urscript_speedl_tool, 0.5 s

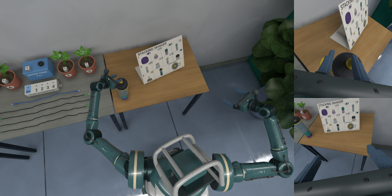R 547 974 415, -51 57 64, 78 0 63, 110. L -173 1102 596, 51 60 62, 77 -1 -63, 40. Base. Camera 2194, 3 93 38, 100 -3 0

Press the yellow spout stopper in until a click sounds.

speedl(in_tool([-0.008, -0.002, -0.006, 0.00, 0.01, 0.00]), a=5) # right
rq_move(1) # right
speedl(in_tool([-0.016, 0.000, 0.017, -0.01, 0.00, 0.00]), a=5) # left
rq_move(162) # left
set_base([0.000, 0.000, 0.000])
